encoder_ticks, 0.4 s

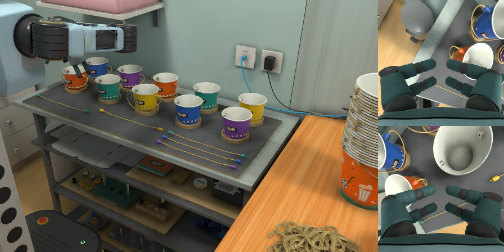R joints 79 10 -94 102 -126 84 39, 443 62 132, 40 6 -92, -51 -82 -27, 14, tips 19 -15 109, 19 15 109, -19 15 109, -19 -15 109. L joints 77 83 -93 129 -118 61 -3, 443 296 132, 40 -5 -92, 51 -82 27, 15, tips 19 16 109, 19 -15 109, -19 -16 109, -19 16 109. Torso joints 646. Base. Camera -575 -1047 707, 75 44 -50, 51 -86 1
2942,2164,981,3208,615,3009,2488,14,19,-15,109,19,15,109,-19,15,109,-19,-15,109,2923,2993,994,3515,705,2745,2014,15,19,16,109,19,-15,109,-19,-16,109,-19,16,109,646,0,0,2048

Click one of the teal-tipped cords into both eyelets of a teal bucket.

2992,2199,934,3269,739,2965,2030,15,19,-16,109,19,16,109,-19,16,109,-19,-16,109,2958,2972,950,3555,767,2809,1554,15,19,15,109,19,-15,109,-19,-16,109,-19,16,109,647,0,0,2048
